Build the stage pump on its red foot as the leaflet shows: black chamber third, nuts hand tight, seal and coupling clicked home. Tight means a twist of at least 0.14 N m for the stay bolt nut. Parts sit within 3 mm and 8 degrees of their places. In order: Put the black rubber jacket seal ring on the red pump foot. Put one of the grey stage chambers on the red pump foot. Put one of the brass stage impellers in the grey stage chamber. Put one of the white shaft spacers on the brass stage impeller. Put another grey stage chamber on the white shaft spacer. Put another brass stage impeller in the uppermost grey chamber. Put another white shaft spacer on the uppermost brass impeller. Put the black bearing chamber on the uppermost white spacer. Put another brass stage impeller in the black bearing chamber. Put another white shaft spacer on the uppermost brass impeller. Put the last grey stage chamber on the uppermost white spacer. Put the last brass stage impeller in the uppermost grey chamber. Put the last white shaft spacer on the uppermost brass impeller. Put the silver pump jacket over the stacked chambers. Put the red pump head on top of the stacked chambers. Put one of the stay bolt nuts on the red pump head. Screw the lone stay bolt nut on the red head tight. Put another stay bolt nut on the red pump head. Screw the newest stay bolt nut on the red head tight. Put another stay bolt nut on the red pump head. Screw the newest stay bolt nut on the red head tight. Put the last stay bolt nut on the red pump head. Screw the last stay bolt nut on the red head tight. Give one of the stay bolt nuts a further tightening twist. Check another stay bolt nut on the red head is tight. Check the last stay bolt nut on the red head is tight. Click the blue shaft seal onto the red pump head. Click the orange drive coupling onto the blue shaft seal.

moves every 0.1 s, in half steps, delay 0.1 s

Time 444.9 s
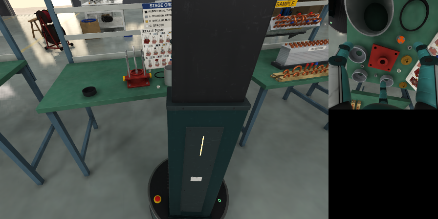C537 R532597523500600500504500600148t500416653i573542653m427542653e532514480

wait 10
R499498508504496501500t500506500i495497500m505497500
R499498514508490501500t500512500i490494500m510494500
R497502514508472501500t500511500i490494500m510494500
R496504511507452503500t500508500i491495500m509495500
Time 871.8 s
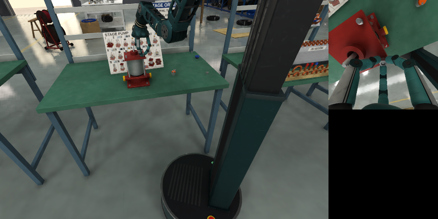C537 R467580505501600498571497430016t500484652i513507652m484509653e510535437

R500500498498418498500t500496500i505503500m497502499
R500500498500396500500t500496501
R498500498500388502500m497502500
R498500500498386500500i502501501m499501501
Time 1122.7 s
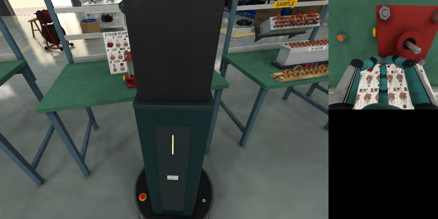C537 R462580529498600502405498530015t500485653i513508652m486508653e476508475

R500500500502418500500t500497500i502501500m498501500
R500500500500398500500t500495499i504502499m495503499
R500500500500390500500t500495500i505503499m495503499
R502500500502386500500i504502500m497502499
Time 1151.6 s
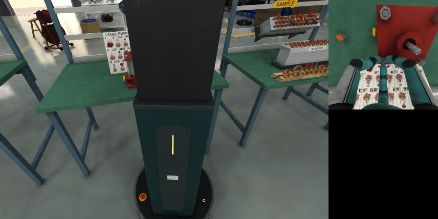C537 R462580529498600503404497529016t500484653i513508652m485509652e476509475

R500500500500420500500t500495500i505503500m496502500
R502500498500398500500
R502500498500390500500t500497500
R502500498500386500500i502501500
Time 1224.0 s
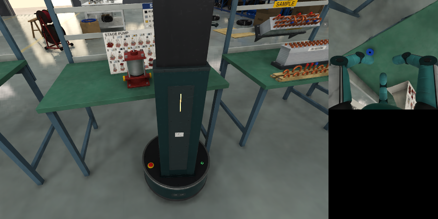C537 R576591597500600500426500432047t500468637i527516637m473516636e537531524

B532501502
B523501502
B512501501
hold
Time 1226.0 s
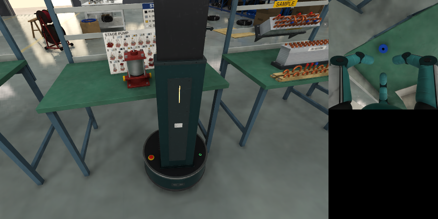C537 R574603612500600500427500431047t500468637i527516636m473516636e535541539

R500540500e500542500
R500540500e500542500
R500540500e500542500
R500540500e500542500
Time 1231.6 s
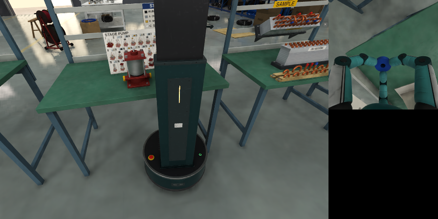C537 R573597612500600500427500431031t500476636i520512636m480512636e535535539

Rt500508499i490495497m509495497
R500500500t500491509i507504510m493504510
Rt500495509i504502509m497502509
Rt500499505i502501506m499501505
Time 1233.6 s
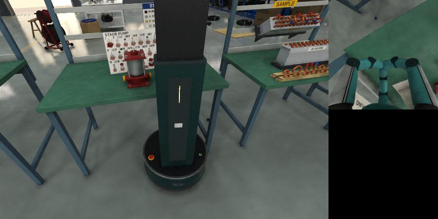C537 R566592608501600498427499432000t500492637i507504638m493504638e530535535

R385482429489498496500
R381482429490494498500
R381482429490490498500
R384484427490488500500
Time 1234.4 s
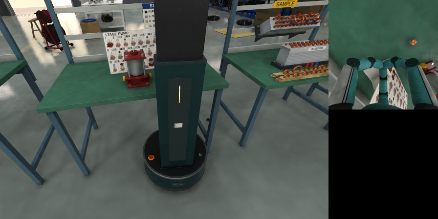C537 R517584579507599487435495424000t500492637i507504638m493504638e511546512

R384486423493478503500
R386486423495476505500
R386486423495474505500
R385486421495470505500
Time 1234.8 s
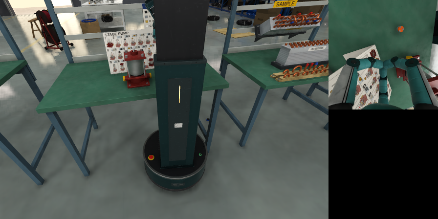C537 R493581563509598485448492415000t500492637i507504638m493504638e508548504

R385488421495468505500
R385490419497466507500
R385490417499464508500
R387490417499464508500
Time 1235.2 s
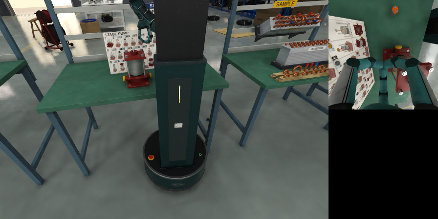C537 R469578547510598485469489406000t500492637i507504638m493504638e503548500

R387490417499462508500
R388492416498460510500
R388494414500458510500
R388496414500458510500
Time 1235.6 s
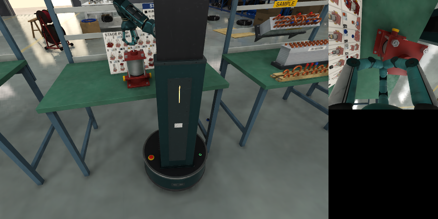C537 R446576530509599488496489401000t500492637i507504638m493504638e495546498

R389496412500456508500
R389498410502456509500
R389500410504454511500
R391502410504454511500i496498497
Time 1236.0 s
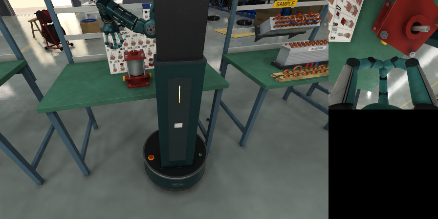C537 R422575512507599493528491404000t500492637i507504638m493504638e483543494

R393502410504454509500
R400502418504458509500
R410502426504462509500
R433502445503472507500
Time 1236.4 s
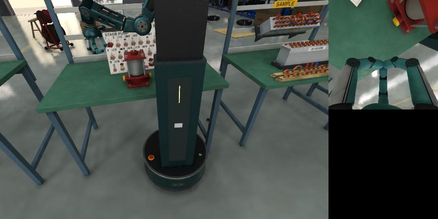C537 R400576495503600498557497418000t500492637i507504637m493504638e471537487

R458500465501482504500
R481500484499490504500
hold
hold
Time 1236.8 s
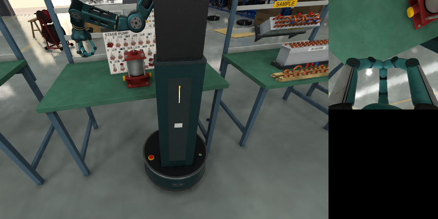C537 R390577486501600500569499427000t500492637i507504637m493504638e466533483

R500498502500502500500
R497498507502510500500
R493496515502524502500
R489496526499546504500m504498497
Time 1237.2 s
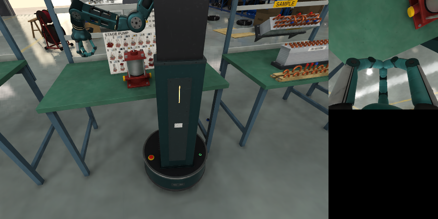C537 R390576487500600500567500425000t500492637i507504637m493504638e465533483

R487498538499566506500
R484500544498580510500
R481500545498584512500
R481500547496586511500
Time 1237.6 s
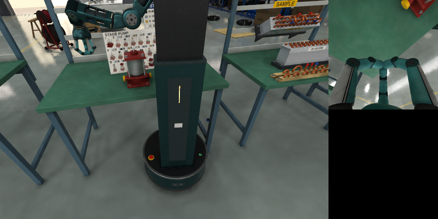C537 R387576494495600500528501404000t500492637i507504637m493504638e460529484

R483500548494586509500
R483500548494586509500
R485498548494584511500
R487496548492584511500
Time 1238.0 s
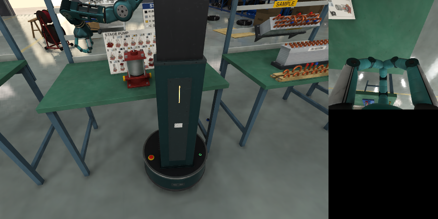C537 R384576504488599502466498406000t500492637i507504637m493504638e450520489

R489494549490586510500
R491492549488586510500
R491490549488584512500
R493488549488584512500
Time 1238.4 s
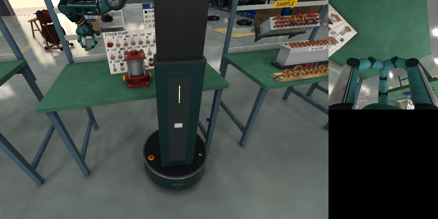C537 R381575514482598504418488444000t500492637i507504637m493504638e442509496

R495486548486586510500
R497484546484586509500
R500482545484584509500
R502482545484584507500
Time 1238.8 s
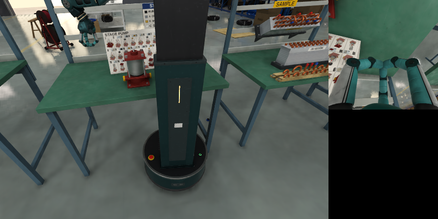C537 R380573524478597507403478503000t500492637i507504637m493504638e438498507

R500478545484584507500
R501476547484586507500
R503476547483584505500
R505472548481584504500
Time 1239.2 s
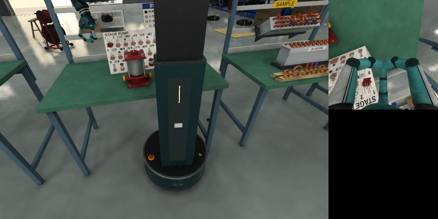C537 R380568534478597510425477561000t500492637i507504637m493504638e440497517

R507468550483584505500
R511468551483584505500
R511464551483584503500
R512460553484586501500
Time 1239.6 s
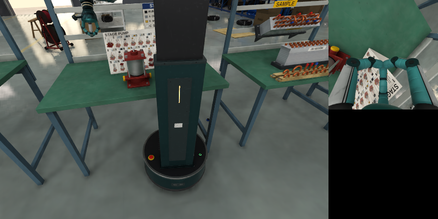C537 R381562544481598510476485596000t500492637i507504637m493504638e447502525

R512460553484586501500
R515460552484586499500
R517458550486584499500
R517456550486584497500
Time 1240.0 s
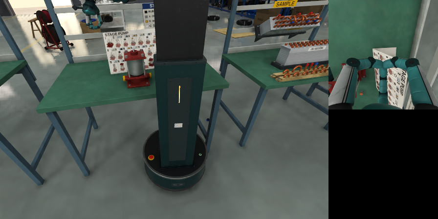C537 R384553555487599508537497593000t500492637i507504637m493504638e453506531

R517456550487584495500
R514454554489586496500
R515456552489586496500
R515458548491580494500
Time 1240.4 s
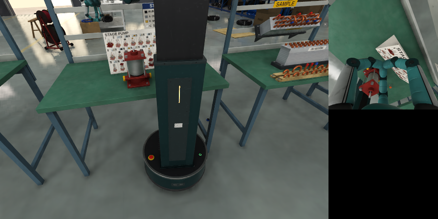C537 R388544566494600505584503554000t500492637i507504637m493504638e456507535

R513462541493572493500
R509472530495554495500
R506482520498536498500
R504492509500518498500
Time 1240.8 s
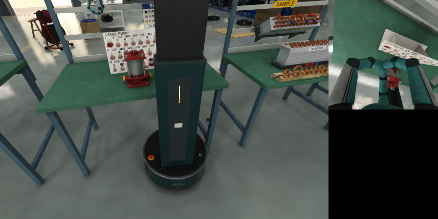C537 R391536575499600500600501505000t500492637i507504637m493504638e456504538

R502498502
hold
R500500500
hold
R500510500e500510500
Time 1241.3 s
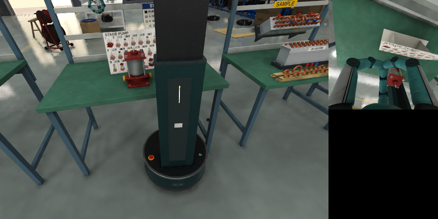C537 R391535576500600500600500497000t500492637i507504637m493504638e456504538

R500528500e500528500
R500544500e500542500
R500550500e502548500
R500548500e502548500
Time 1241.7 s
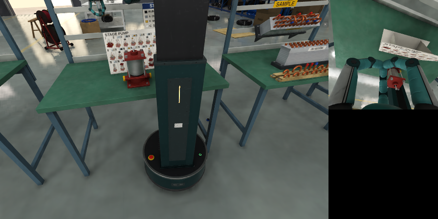C537 R391540576500600500600500497000t500492637i507504637m493504638e456509538

R500540500e500544500
R500524500e500530502
hold
hold
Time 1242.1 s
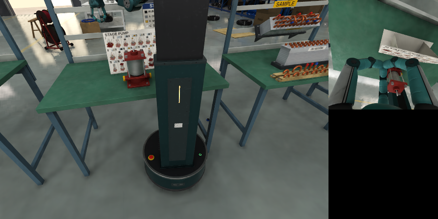C537 R391549576500600500600500497000t500492637i507504637m493504638e456518538

hold
hold
hold
R519506497t500501498i498499497m502499497
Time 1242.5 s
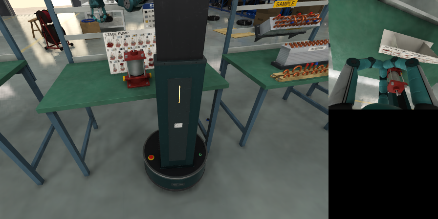C537 R391549576500600500600500497000t500492637i507504637m493504638e456518538

R540514495500500498500t500492501i507504499m493504499
R573526493501502496500t500482500i517510499m483510499
R598532490501504496500t500479500i520512500m480512500
R618540488503506494500t500485499
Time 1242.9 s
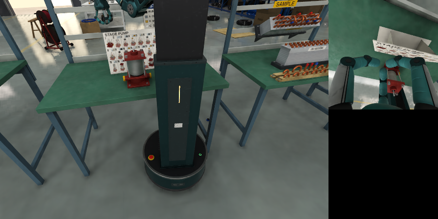C537 R402553575501600501600499496024t500479637i517510636m483510636e460525537

R627542487503506493500
R631544488501506492500i502501500m498501500
R631544488501504492500
R629544488501504492500
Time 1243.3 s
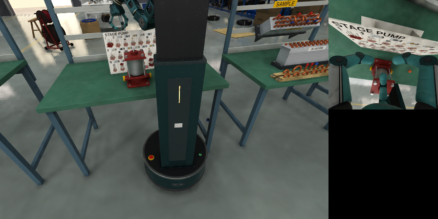C537 R428561572505600503600495492047t500468637i527516636m472516637e476542531

R631544486503506493500
R631544486503506493500
R629544486503506493500
R629544488501506492500
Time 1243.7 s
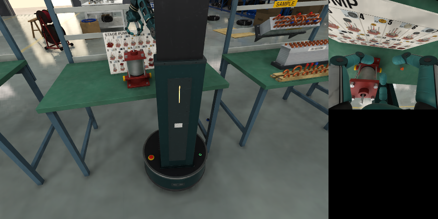C537 R456570569509599505599492488047t500468637i527516636m472516637e493554523

R629544488503508493500
R629544488503510493500
R629544486505512493500
R631542486506512491500
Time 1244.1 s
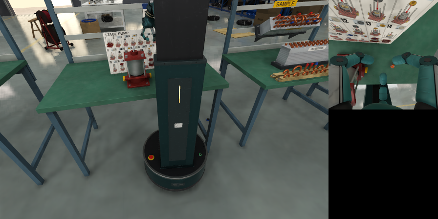C537 R483579565514599507598488481047t500468637i527516636m473516637e507561511

R631542486506514491500
R629544486508518491500
R629544486510520492500
R629542486510520492500
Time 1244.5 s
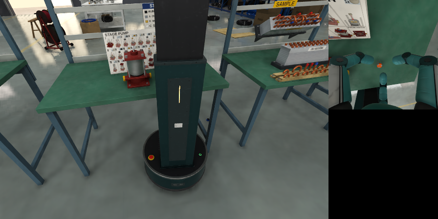C537 R510588562519598510594485470047t500468637i527516636m473516637e515563496

R629542484510522492500
R629544484512524492500
R629544484514526492500
R631544484516528491500
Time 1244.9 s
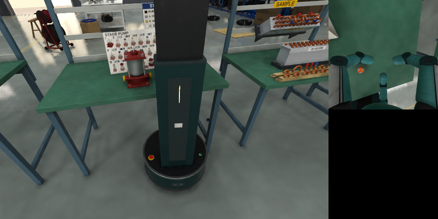C537 R537597558525596514587484454047t500468637i527516636m473516637e513563487

R630546482516530491500
R630546482516530493500
R630546482518530493500
R632546482518532493500
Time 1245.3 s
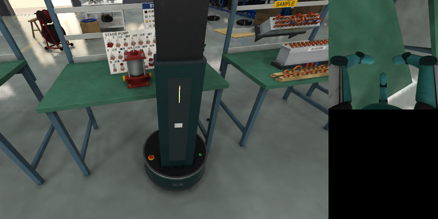C537 R564606554532593519575488435047t500468637i527516636m473516637e511563487

R632546482519534496500
R632544480521536496500
R630544480523536496500
R630544478523538496500
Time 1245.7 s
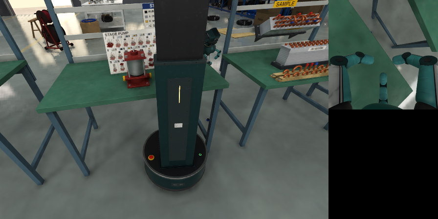C537 R591616549539589523556497417047t500468637i527516636m473516637e518563492

R631542476525538497500
R631542476527540499500
R628542478527538499500
R614538481522534500500
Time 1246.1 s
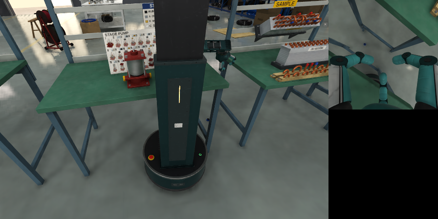C537 R618625544547584528532513406047t500468637i527516636m473516637e533561496

R597532482520530500500
R578524486516524501500
R557516488510518500500
R534508492504512499500
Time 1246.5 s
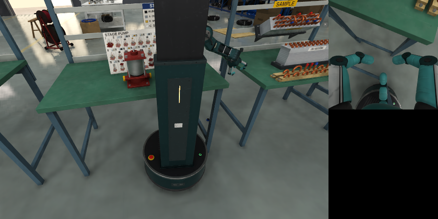C537 R637631541552580530513527405047t500468637i527516636m473516637e554554497

hold
R502500498
hold
hold
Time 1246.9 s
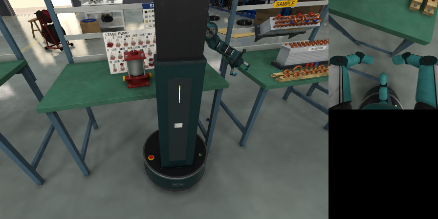C537 R640632540553580528510528404047t500468637i527516636m473516637e560550498

R502502490505508507500
R502506478510520514500
R506512456516540523500
R505518440522556533500
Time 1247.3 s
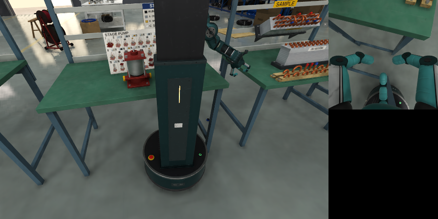C537 R640633537550582527498532405047t500468637i527516636m473516637e560550497

R507520430526566535500
R508522426526570535500
R508524424524574535500
R508524426522574535500
